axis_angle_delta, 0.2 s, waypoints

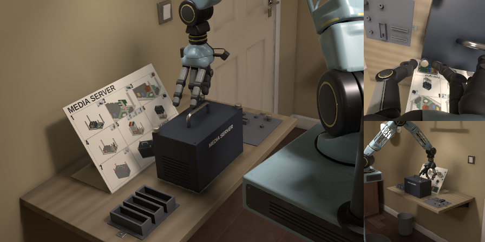R 676 -174 206, 0 0 -100, -32 95 0, 32, tips 0 -29 176, 30 125 157, 0 27 178, -30 124 157. Base. Camera -271 776 796, 66 -59 -46, -70 -71 -8

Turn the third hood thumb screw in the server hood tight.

position: 0.0 0.0 0.0; rotation: 0.19 0.01 -0.98 0.3; gripper: 3.1; thumb: 0.0 0.0 0.0; index: 0.0 -0.1 0.1; middle: 0.0 -0.2 0.0; ring: 0.0 -0.1 0.0
